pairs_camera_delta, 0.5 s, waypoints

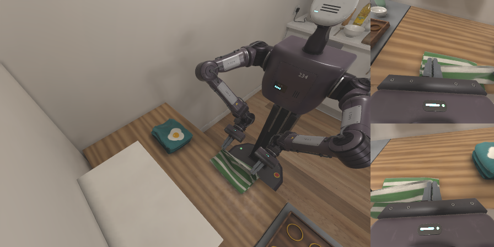R 219 130 993, -63 78 -3, -68 -53 51, 2. L 343 244 892, -68 73 1, -66 -62 43, 3. Base. Camera 1725, -3 -66 -75

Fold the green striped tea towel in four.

R: position x=+21 y=+5 z=+30 rotation rx=-3.5 ry=-2.4 rz=+3.2 grip=-2 | L: position x=+21 y=+3 z=+28 rotation rx=-5.0 ry=-2.8 rz=+0.7 grip=-1 | base forward=+0 left=+0 turn_left=+0.0
